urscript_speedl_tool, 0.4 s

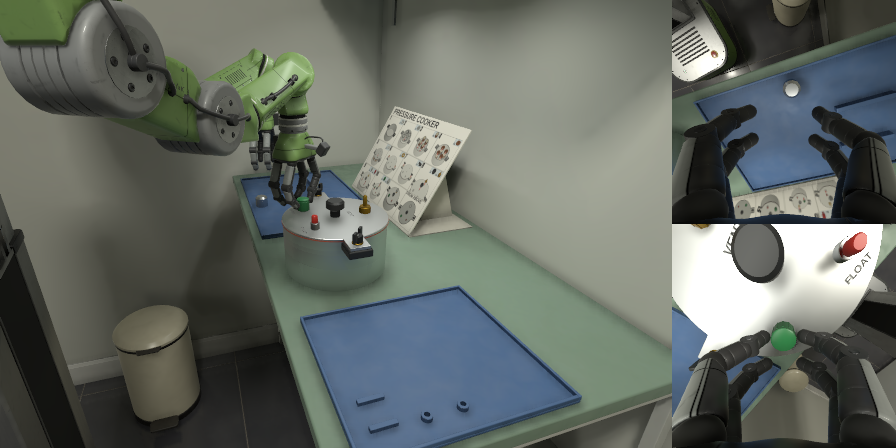R -89 319 853, 0 100 1, -59 1 -81, 29, tips 18 -22 146, 18 23 146, -18 22 147, -18 -22 146. L -207 316 1152, 0 100 0, 1 0 100, 61, tips 19 38 146, 18 -39 147, -18 -39 146, -18 39 146. Base. Camera 465, 0 41 91, 100 1 0

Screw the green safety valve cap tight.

speedl(in_tool([0.000, 0.001, 0.002, 0.00, 0.00, -0.15]), a=5) # right
rq_move(197) # right
set_thumb([0.000, 0.000, 0.000]) # right
set_index([0.000, 0.000, 0.000]) # right
set_middle([0.000, 0.000, 0.000]) # right
set_ring([0.000, 0.000, 0.000]) # right
speedl(in_tool([0.000, 0.000, 0.000, 0.00, 0.00, 0.00]), a=5) # left
rq_move(131) # left
set_thumb([0.000, 0.000, 0.000]) # left
set_index([0.000, 0.000, 0.000]) # left
set_middle([0.000, 0.000, 0.000]) # left
set_ring([0.000, 0.000, 0.000]) # left
set_base([0.000, 0.000, 0.000])
